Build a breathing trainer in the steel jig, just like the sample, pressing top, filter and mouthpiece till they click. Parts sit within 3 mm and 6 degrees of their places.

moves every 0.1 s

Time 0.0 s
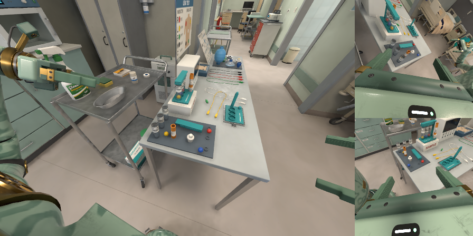C544 R577562280438545564565483574110e614592198 L440544329585543530547464420110e383582277

hold
B501498500
B503492500
B506484500
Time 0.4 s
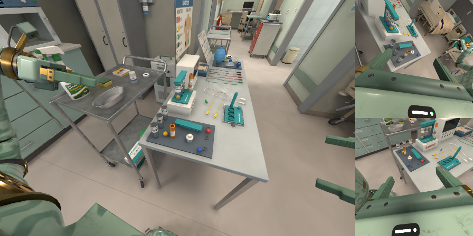C544 R577562280438545564565483574110e614592198 L440544329585543530547464420110e382582277

B509475500
B512467500
B515460500
B518453500
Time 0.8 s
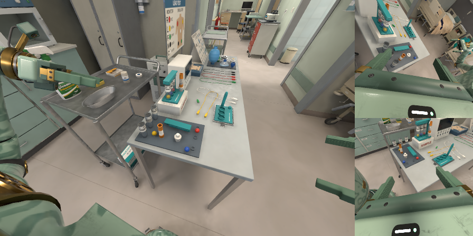C544 R577562280438545564565483574110e612592198 L440544329585543530547464420110e380582278

R501500500 B520447500
B521442500
L501499499 B523438500
B524435500
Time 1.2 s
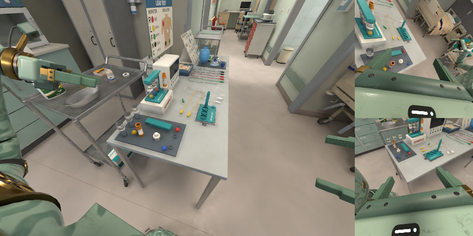C544 R577562281438545564565483574110e611592199 L440544329585543530547464420110e379582278

B525433500
B525432500
B525432500
B524434499
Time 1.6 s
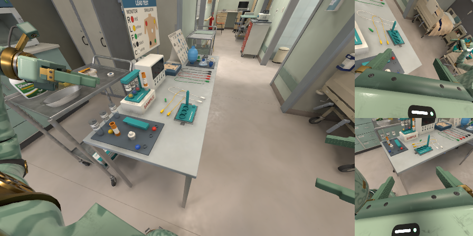C544 R577562281438545564565483574110e610592199 L440544329585543530547464420110e379582278

B524436500
B522440500
B521444500
B519450500
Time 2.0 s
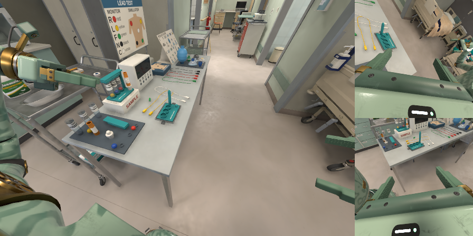C544 R576562281438545564565483574110e611592199 L440544329585543530547464420110e380582278

B516456500
B513463500
B511470500
B508479500
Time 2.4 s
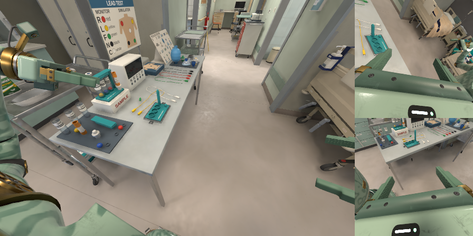C544 R576562281438545564565483574110e612592199 L440544329585544530547464420110e381582278

B505488500
hold
hold
hold
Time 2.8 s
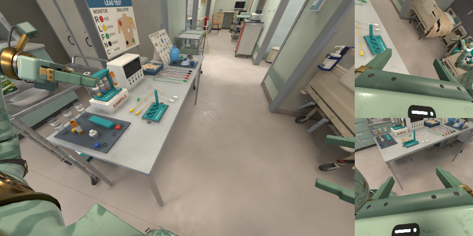C544 R577562280438545564565483574110e614592198 L440544329585543530547464420110e383582277

hold
hold
hold
L501498500
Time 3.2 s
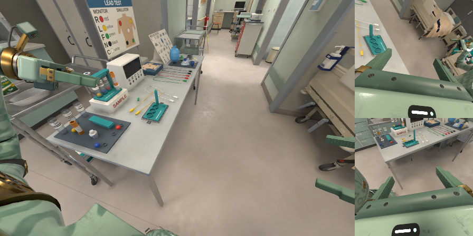C544 R577562280438545564565483574110e614592198 L440544329585543530547464420110e383582277

L504497501501500499500
L506495502502501497500e500500500
L508493502503501496500e499499500
L510490502503501495500e499498501
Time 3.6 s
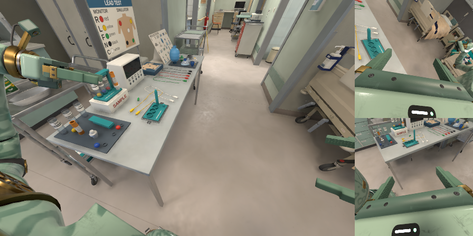C544 R577562280438545564565483574110e614592198 L443541330587539530545464418110e383581278

L513488502504502494500e500498502
L516486503504502492500e500498502
L517483503504502490500e500498502
L519480502504502489500e500498503
